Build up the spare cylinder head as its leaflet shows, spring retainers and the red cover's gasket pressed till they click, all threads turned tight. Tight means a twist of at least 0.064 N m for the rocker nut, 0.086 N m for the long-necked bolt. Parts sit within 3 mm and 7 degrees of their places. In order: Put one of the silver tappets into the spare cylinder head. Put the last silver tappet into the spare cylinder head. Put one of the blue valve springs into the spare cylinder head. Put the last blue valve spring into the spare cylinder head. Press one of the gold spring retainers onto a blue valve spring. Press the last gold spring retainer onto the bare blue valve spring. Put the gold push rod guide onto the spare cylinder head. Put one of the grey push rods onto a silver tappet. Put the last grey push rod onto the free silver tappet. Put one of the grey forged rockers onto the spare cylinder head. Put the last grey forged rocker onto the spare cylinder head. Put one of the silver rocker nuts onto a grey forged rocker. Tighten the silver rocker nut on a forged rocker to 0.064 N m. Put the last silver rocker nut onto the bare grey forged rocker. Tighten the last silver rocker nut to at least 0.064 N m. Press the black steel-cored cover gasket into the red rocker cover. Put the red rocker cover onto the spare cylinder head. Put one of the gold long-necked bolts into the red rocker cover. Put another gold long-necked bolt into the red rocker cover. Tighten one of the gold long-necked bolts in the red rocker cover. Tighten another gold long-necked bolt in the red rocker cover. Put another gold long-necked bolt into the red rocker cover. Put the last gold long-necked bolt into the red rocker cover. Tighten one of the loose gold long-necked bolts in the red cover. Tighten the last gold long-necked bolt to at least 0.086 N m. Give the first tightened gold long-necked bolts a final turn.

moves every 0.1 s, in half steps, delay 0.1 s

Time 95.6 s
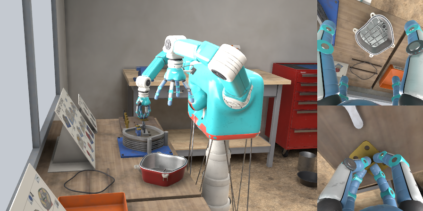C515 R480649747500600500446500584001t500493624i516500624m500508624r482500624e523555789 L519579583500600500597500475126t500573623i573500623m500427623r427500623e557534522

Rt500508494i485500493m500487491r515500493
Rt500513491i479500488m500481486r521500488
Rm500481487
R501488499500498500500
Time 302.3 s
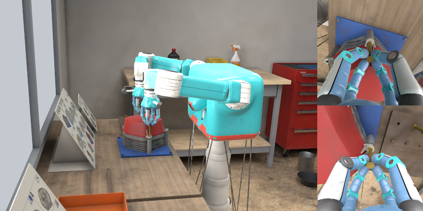C515 R480619674499600499546501589012t500487624i513500624m500513624r489500624e484565747 L494619624499600501464500407011t500512624i513500624m500488624r487500624e512559554

R501498501500594500500t500513494i483500491m500486492r514500491 L503498500500594500500t500488493i481500490m500516489r518500489
R503498503500604500500t500513493i483500490m500485491r515500491 L503496500499604501500t500487493i481500489m500517489r519500489e500504497
R503496503500608500500i483500490 L503496500499608501500
R503496503500608500500t500513493i482500490m500485491r516500491 L503496500500608500500i482500490m500516490
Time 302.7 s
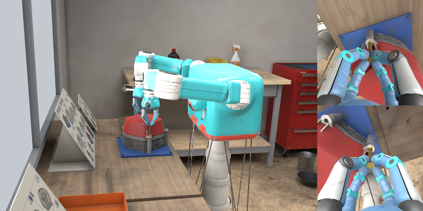C515 R480619674499600498593502537009t500489624i511500623m500512622r489500623e484563747 L494619624499600501411499454008t500511623i512500623m500490622r488500623e512561554

R503496503501610499500t500513492i481500489m500484491r517500490e501488499 L503496500500608500500
R503496503501610499500 L503496500499608501500
R503496503500608500500i482500489 L503496500499610501500
R504496504500608500500 L503496500500610500500
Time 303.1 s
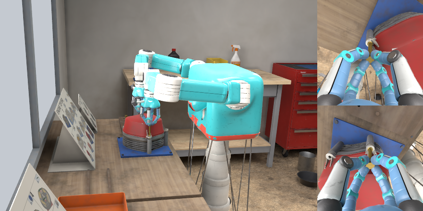C515 R480619674499600499590500457009t500489623i511500623m500512622r489500623e485562747 L494619624499600501406499533008t500511623i511500623m500490622r488500623e512563554

R506496503500608500500e501490499 L503496500500608500500
R506496503501608499500 L503496500499608501500
R506496503500608500500 L503496500499610501500
R504496501500610500500e503486500 L503496500500610500500
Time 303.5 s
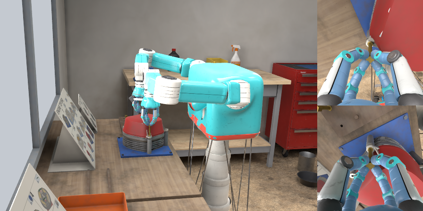C515 R480619674499600499530499405009t500489623i511500623m500512623r489500623e485560747 L494619624499600501461499592008t500511623i512500623m500490622r489500623e512565553

R504496501500610500500 L503496500500608500500
R506496503500608500500 L501496499500608500500
R504496501499608499500 L501496499499610501500
R504496501499608499500m500483490 L501496499499610501500
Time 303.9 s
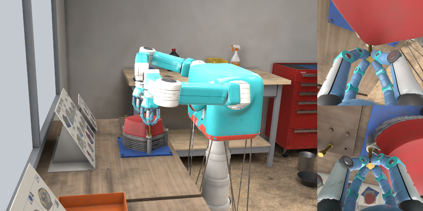C515 R480619674498600499451498413009t500489623i511500623m500512623r489500623e485558747 L494619624499600501541499591008t500511623i512500623m500490622r489500623e512567553

R506496500501610499500e501486499 L501496499499608501500e497500500
R506496500501610499500 L501496499500608500500
R506496500500608500500 L501496499500608500500
R504496501500608500500 L501496499499608501500
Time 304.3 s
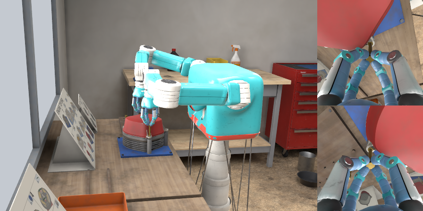C515 R480619674499600499403499478009t500489623i511500623m500512623r490500623e486555746 L494619624500600501595500532008t500511623i512500623m500490622r489500623e512568553

R504496501500608500500e503488500 L501496499499610501500
R503496500500608500500 L500496500499610501500
R503496500500608500500 L500496500499608501500
R503496500500608500500e503486497 L501496501499608501500
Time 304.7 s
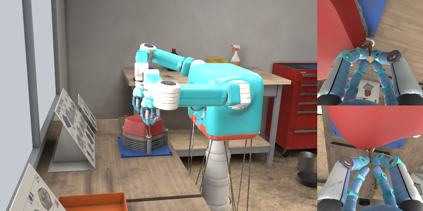C515 R480619674499600499417499556009t500489623i511500623m500512623r490500623e486553745 L494619624499600501588501452008t500511623i512500623m500490622r489500623e511570553

R503496500500610500500 L501496501500610500500
R503496500499602501500 L501496501500602500500
R501496501499564501500 L501496501500562500500
L500496500500522503500
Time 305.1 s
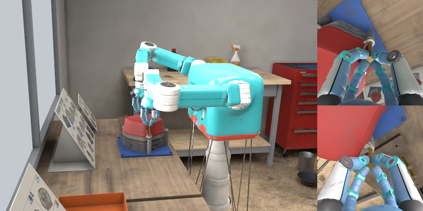C515 R480619674499600499478501598009t500489623i511500623m500512622r490500623e487551745 L494619624500600501531501405008t500511623i512500623m500490622r489500623e511571554

hold
R501496501500500500500 L500496500500500500500i482501489m500516491r518501489
Li482501489r518501489
Lt500488493i482501490r518501490
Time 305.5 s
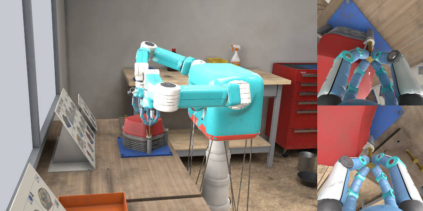C515 R480619674499600499482501598009t500489623i511500623m500512622r490500623e487551745 L494619624500600501526501404008t500511623i512500623m500489623r489500623e511571554

Rt500510495i486500493m501487493r512500493 Lt500491494i486501492m500512493r514501492
R501496501500496500500t500503499i495500498m500495498r504500498 L501496501500496500500t500497498i495500498m500504498r505500498
R501496501500488500500t500499500i501500500m500501500r499500500 L501496501500486500500t500501500i501500500m500499500r499500500
R503498500500454500500t500498500i502500500m500502500r498500500 L503496500500454500500t500502500i502500500m500498500r498500500
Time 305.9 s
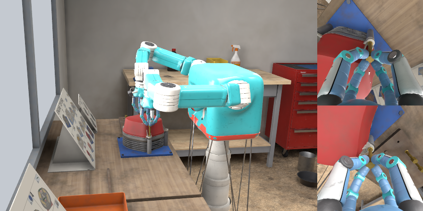C515 R480619674499600499478501598011t500488624i512500624m500512623r489500623e487551745 L494619624500600501531501405011t500512623i513500624m500488623r488500623e511571554

R503498500500418500500t500497499i503500499m500503499r497500499e499504501 L503498500500418500500t500503500i503500500m500497500r497500500
R501498501500398500500t500496499i504500499m500504499r496500499 L503498500500398500500t500504500i504500500m500496500r496500500
R501496501500392500500t500496500i504500499m500504500r495500500 L503498500500392500500t500505500i504500500m500495500r496500500
R503498500500392500500m500503501 L503498500500392500500t500503500
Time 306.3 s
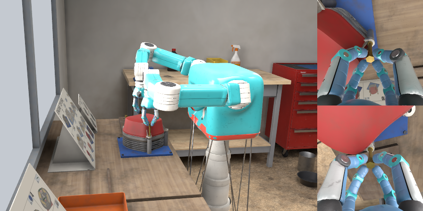C515 R480619674499600499420500560019t500484623i516500623m500516622r485500622e486553746 L494619624499600501585501448019t500517623i516500623m500484623r484500623e511570554

R503498500501392501500e499506501 L501498501500392500500m500498500r498500500e501488499
R503498500500392500500t500499500 L501498499500392500500
R501496499500390500500 L501496499500390500500
R500496500500392500500 L501496501501392501500
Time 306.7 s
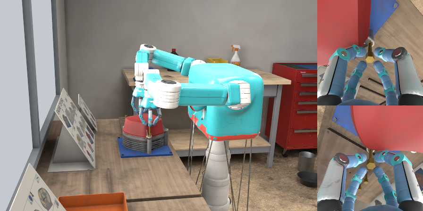C515 R480619674499600499402499482022t500482623i518500623m500518623r482500623e486556746 L494619624499600500596500527022t500518623i518500623m500482623r482500623e511568554

R501498501500392500500 L501498501501392501500
R503498500500392500500e499506501 L503498500501392499500
R503496500499390501500 L503496500501390499500
R503498500499392501500 L501496499500392500500
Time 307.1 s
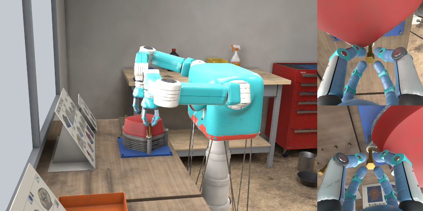C515 R480619674499600498446498416022t500482623i518500623m500518623r482500623e485558747 L494619624499600501546499589022t500518623i518500623m500482623r482500623e512566553

R501498501501392501500 L503498500500392500500
R500496500501390501500e499504499 L501498501500392500500
R501498499500390500500 L503498500500392500500
R503498500500392500500 L503496500500392500500
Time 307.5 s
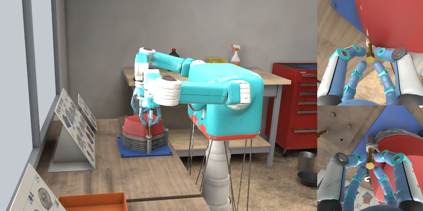C515 R480619674499600499525499403022t500482623i518500623m500518623r482500623e485560747 L494619624499600501467499594022t500518623i518500623m500482623r482500623e512565553

R503498500501392501500 L501496501500390500500
R503496500501392501500 L501498501500390500500
R503496500500392500500e500504500 L503498500500392500500e501486499
R501498501500392500500 L501498499501392501500
